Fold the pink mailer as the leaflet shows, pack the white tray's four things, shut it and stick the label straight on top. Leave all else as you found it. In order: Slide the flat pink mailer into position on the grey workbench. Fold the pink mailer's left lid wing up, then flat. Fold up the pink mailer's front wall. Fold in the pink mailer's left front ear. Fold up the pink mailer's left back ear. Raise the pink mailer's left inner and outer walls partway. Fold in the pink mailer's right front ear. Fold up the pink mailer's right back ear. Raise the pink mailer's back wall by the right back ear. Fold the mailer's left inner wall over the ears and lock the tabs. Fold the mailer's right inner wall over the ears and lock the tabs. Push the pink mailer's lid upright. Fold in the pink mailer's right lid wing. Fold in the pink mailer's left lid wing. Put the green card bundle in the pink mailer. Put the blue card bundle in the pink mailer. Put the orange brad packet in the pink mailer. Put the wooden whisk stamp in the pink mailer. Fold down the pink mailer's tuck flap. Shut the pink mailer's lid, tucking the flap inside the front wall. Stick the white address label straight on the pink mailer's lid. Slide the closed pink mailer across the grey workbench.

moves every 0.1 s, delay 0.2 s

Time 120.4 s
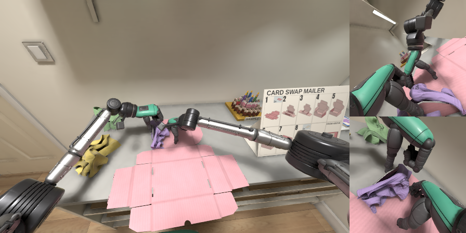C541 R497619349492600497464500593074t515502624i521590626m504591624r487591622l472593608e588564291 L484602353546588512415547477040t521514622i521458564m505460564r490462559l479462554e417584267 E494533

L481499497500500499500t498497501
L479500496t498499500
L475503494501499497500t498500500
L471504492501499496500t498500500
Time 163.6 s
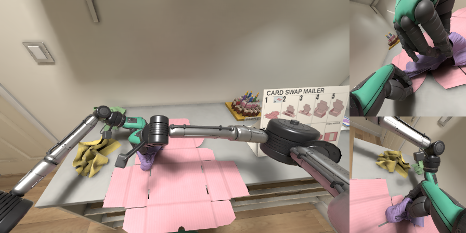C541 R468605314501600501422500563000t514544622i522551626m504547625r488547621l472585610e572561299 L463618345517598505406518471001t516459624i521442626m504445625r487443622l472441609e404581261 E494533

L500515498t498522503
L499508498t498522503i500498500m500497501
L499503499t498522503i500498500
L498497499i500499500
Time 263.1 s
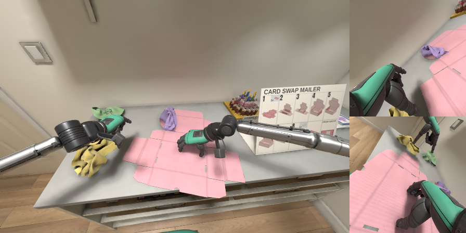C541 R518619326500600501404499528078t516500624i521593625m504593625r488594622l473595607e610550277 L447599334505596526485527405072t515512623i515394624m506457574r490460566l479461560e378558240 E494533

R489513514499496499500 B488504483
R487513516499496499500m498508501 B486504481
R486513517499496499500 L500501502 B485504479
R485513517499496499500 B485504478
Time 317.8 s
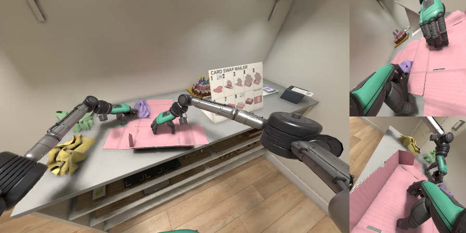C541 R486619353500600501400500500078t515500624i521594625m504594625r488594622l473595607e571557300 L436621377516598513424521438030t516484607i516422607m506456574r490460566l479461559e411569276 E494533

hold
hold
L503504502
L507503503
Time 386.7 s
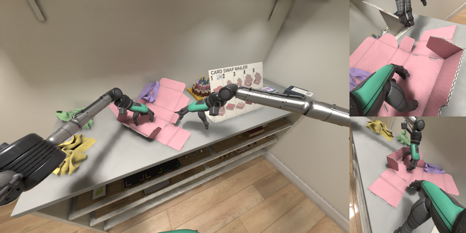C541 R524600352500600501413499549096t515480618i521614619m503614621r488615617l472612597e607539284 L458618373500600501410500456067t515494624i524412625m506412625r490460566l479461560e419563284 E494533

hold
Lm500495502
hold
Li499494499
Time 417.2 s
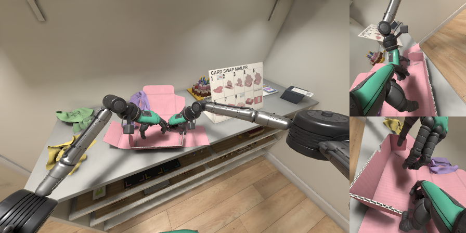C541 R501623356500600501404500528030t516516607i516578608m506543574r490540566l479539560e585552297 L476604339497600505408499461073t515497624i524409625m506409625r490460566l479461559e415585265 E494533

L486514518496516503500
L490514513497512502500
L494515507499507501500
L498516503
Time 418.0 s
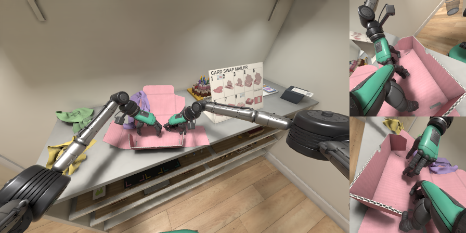C541 R501623356500600501404500528030t516516607i516578608m506543574r490540566l479539560e585552297 L469617348493600500401493490073t515497624i524409625m506409625r490460566l479461559e420580273 E494533

L499517500
Lm500498501
L499516500498500504500
Rt501499500 Li499498500
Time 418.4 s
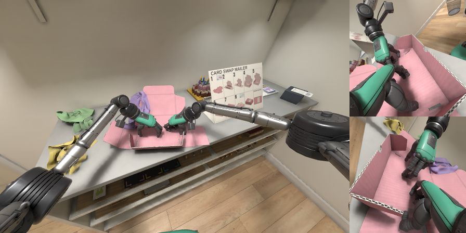C541 R501624356500600501404500528029t516516607i516577607m506543574r490540566l479539560e584552298 L469618349497600501401497490071t515497624i524411625m506411625r490460566l479461559e420581273 E494533

Lm500497501
R501504501 Lm500496501
R501494501 Li499497501
R501482501i500500501 Lm500495502
R501469502i500501500e507483501 Li498496501
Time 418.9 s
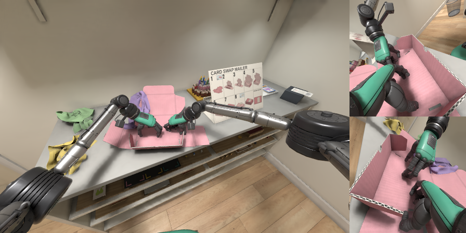C541 R501623356500600501404500528029t516516607i516577607m506543574r490540566l479539560e585552298 L470618349497600500401497490071t515497624i524411625m506411624r490460566l479461559e420581273 E494533

R501464502t499500500e507480501
R505467506503500502500e511485497 Lm500494501
R511473511507501504500e516491492
R519483517512501507500e522498487 Li498496499
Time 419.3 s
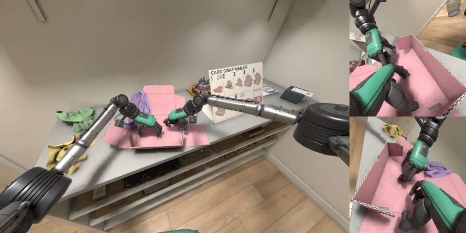C541 R502610356500600502404500528030t516516607i516578608m506543574r490540566l479539560e588545297 L469618349498600500401498490072t515497624i524411626m506411625r490460566l479461559e420580273 E494533

R524491521515502509500 Li498496499
R526497524517502510500 Lm501494501
R526498524517502510500 Li498495500
R525499524517502509500
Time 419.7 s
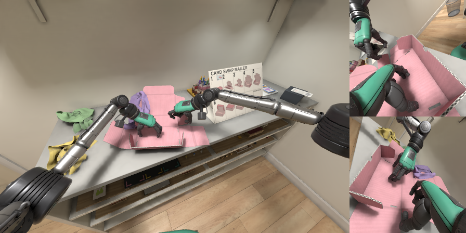C541 R509604363490597520405485528030t516516607i516578608m506543574r490540566l479539560e598546291 L469618349498600500401498490072t515497624i524410625m506410625r490460566l479461559e420581273 E494533

R524502522516503509500 Lm501493502
R517515516511502506500
R507527509
R495529505501500501500
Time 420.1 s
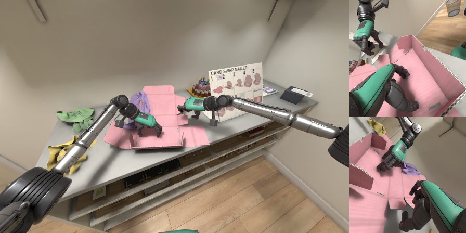C541 R519603373479588543410466526030t516516607i516578608m506543574r490540566l479539560e604553285 L469618349497600500401498490072t515497624i524410626m506410625r490460566l479461559e420581273 E494533

R486523506e488509507
R481516506 Li498494499m501492501
R478509504 Lm501492502
R480500498
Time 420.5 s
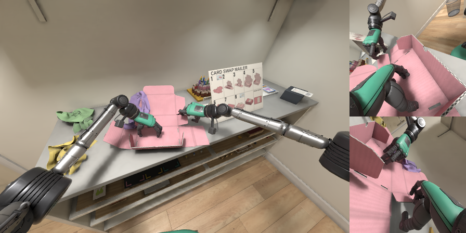C541 R516613374478587545410464525030t516516607i516578608m506543574r490540566l479539560e599558287 L469618349497600501401497490072t515497624i524410626m506410625r490460566l479461559e420581273 E494533

R482490493
R482487492 Li499498500m500491502
R478489494498500500500 Li500499500
R475494497497500500500e488484513 Li500501500m500490502
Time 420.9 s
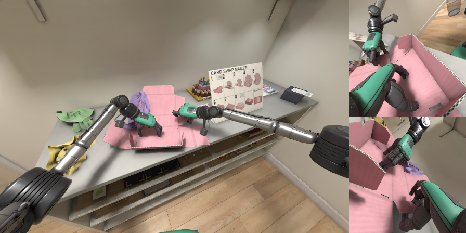C541 R508611372478587545410464525030t516516607i516578608m506543574r490540566l479539560e597553290 L469618349497600501401497490074t515497624i522406625m507411625r490460566l479461559e420581273 E494533

R474499501497500499500e484489514 Li501501500
R475504504496500499500e480497513 Li501502500m499489502
R476508507495500500500t500501500e477504512 Li501503501m499489503
R478512510493500500500 Lm499488503
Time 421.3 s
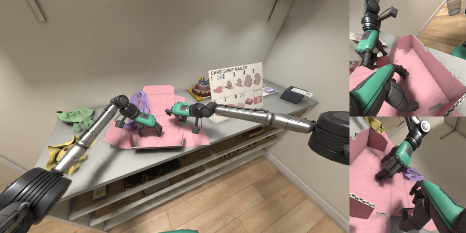C541 R498608371479588542410466526030t516516607i516578608m506543574r490540566l479539560e591549295 L469618349497600501401497490074t515497624i522406625m507411624r490460566l479461559e420581273 E494533

R480517512492500499500 Li502504501
R484519513491500499500 Li502505500m498487502
R488520513491500500500
R494515508493500500500 Li501505500
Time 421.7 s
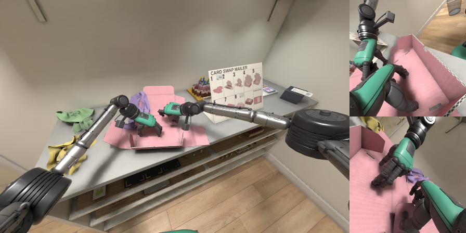C541 R489614374480592533409469529029t516516607i516578608m506543574r490540566l479539560e579554299 L469618349497600501401497490074t515497624i523406625m507411625r490460566l479461559e420581273 E494533

R498507504 Li501504501m498486502
R500503503 Li500504501
Rt501499500 Lm498485502
hold
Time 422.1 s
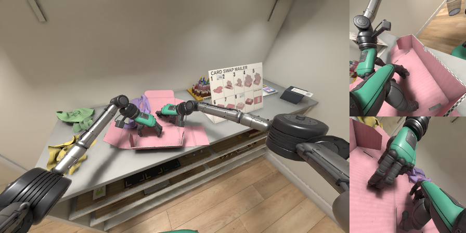C541 R486618375480595525409472532029t516517607i516578608m506543574r490540566l479539560e575557300 L469618349497600501401497490073t515497624i524408625m507411625r490460566l479461559e420581273 E494533

Li500505501m498485502
hold
R503498500502500500500 Lm498484502
R507490496506500500500
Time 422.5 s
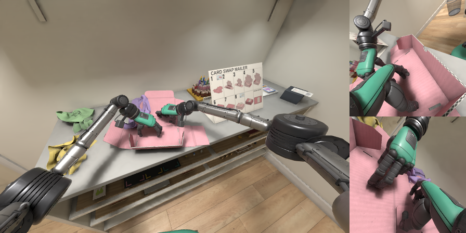C541 R486618376480594526409472532029t516516607i516578608m506543574r490540566l479539560e575557300 L469618349497600501401497490073t515497624i524408626m506411625r490460566l479461559e420581273 E494533

R512484493509500501500t500499500
R515484492508500501500
R518488493507500501500e525485493 Li500506500m498483501
R519491495505500501500
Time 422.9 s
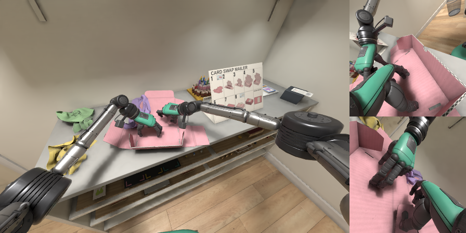C541 R490613373479592535410469529030t516516607i516578608m506543574r490540566l479539560e584552298 L469618349497600501401498490073t515497624i524409626m506411625r490460566l479461559e420581273 E494533

R521494497504500501500
R523497499503500500500t500501500 Lm498482501
R525502502502500500500
R524505505501500500500
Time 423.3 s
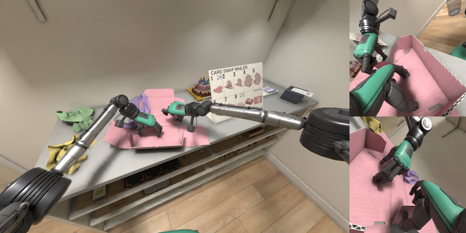C541 R498608371478588542410465526030t516516607i516578608m506543574r490540566l479539560e593549294 L469618349497600501401497490072t515497624i524410626m506410625r490460566l479461559e420581273 E494533

R520498506500499500500 Lm498482501
R513486506500498499500 Li500504500
R507479506497495496500 Lm498481501
R502480506493492492500 Li499503500
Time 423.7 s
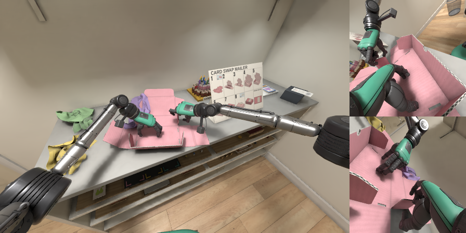C541 R507607372478587543410465525029t516516607i516578608m506543574r490540566l479539560e598551290 L469618349497600501401497490072t515497624i524410626m506410625r490460566l479461559e420581273 E494533

R499485505490489489500
R497487505489488489500 Li499501500
R497489505489489489500e476485517 Lm498481500
R497490504489489489500
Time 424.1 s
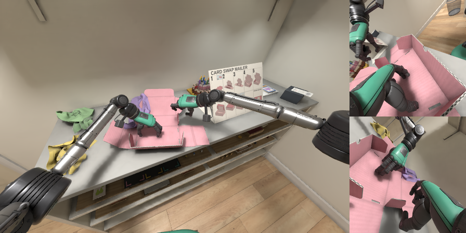C541 R508599373484593533404478516029t516517607i516578608m506543574r490540566l479539560e593547295 L469618349497600501401497490072t515497624i524411625m506410625r490460566l479461559e420581273 E494533

R497490504489488489500 Li500501500
R497490505489488489500 Li500501500
R498492504492492491500 Li500501500
R499497503 Li500500501
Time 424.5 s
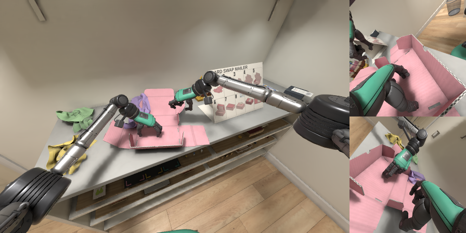C541 R507594373495598516400494501029t516517607i516578608m506543574r490540566l479539560e580541301 L469618349497600501401497490072t515497624i524411625m506409625r490460566l479461559e420581273 E494533

R501501502499499499500 Lm498482501
hold
Li499500500m499485501
Lm499486501
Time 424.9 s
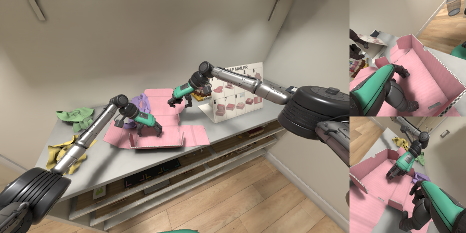C541 R507592373500599512400500496029t516517607i516578608m506543574r490540566l479539560e577540302 L469618349497600501401497490074t515497624i524411626m506406625r490460566l479461559e420581273 E494533

R500502503 Li499499500m499487501
hold
Rt500497504i500503506m500500505 Li499498500m500488501
Rt502490513i502513515m499503523 Lm500489501
Rt501481516i505522516m498526543
Rt497476510i507521508m500557542 Lm500490501
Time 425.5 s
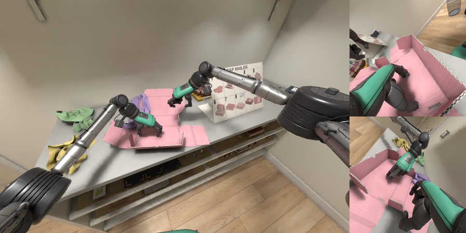C541 R507592373500599512400500496032t516515610i516581612m506543578r490540566l479539560e576540302 L469618349497600501401498490074t515497624i524411626m506406625r490460566l479461559e420581273 E494533

Rt499482503i506511501m501557524
Rt499491499i503504499m502533505 Li499497500m500491502
Rm501513500 Lm501492502
Rt499499500 Li498496499
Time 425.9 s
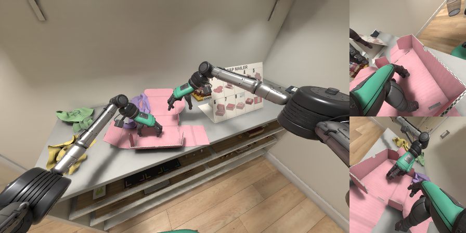C541 R507592373500599512400500496096t516489623i523605624m506599626r490540566l479539560e576540302 L469618349498600501401498490074t515497624i524411626m506406625r490460566l479461559e420581273 E494533

Rm500503500 Lm501493502
hold
Rt500509501i501498500m500496499 Li501501500m500493502
Rt500515502i501492500m500490500
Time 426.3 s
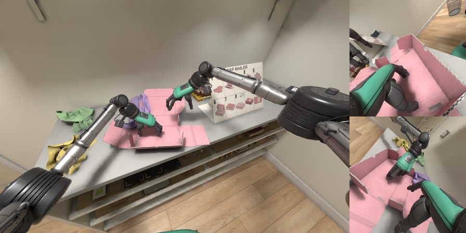C541 R507592373500599512400500496096t515487623i523603625m506606626r490540566l479539560e576540302 L469618349498600501401498490075t515497624i522407625m507407625r490460566l479461559e420581272 E494533

Rt500515501i500491500m500488500
Rt500512500i500493499m500488500
Rt500511500i500492499m500488500 Li501501501m499493503
Rt500513500i500490500m500488500 Li501502501
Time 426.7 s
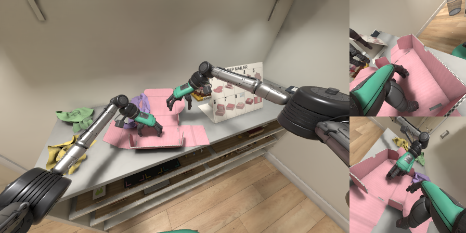C541 R507592373500599512400500496076t515503625i524593626m506595625r490540566l479539560e576540302 L469618349497600502401498489074t515497624i523408625m507408625r490460566l479461559e420581272 E494533

Rt500513500i500489500m500488500 Lm499494503
Ri500489500m500488500
Rt500502500i500490500m500495500
Rt500502500i500495500m500495500
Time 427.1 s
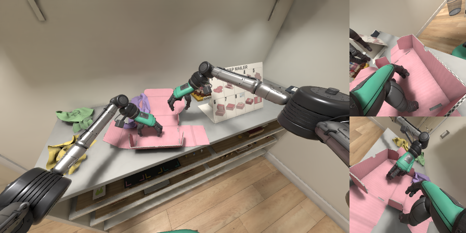C541 R507592373500599512400500496047t515518625i524581626m506580625r490540566l479539560e576540302 L470618349498600502401498490074t515497624i523409626m507408625r490460566l479461559e420581272 E494533

Rt500505499i500497499m500497499
Rt500499500i500499500m500499500
Rt500504499i500496499m500497499 Lm499494502
Rt500498500i500500501m500500501
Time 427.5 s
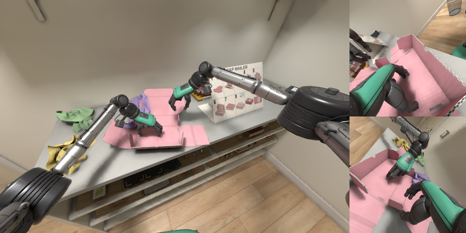C541 R507592373500599512400500496035t515522624i524573625m506573625r490540566l479539560e576540302 L470618349498600502401498490074t515497624i523409626m507408625r490460566l479461559e420581272 E494533

R500505503499500500500t500499500i500501500
R500514505496500500500 Li501502499
R500522507493500500500
R500523507494500500500 Lm499495502
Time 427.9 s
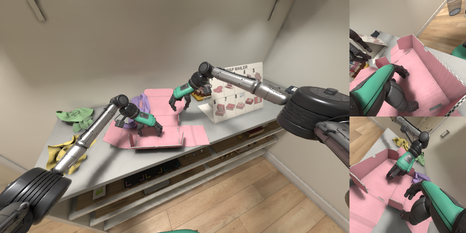C541 R507594373500600510400500496037t515521624i524573625m506573626r490540566l479539560e574541303 L470618349497600501401498490074t515497624i524409625m506408625r490460566l479461559e420581273 E494533

R500520505496500499500 Lm499495503
R500517503 Li500500501
R500517502
R500517502 Li500499500
